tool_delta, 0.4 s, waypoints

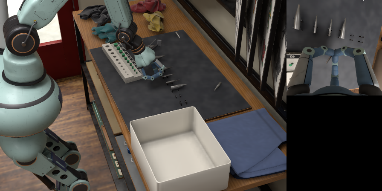R 27 1070 1488, 48 87 -1, 4 -4 -100, 0, tips 0 -8 132, 6 5 132, -5 6 132. Base. Camera 1151, -2 62 78, 100 3 0

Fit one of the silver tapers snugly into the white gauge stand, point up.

R468478470483530511500t500503498i497497497m502496497 B500500500
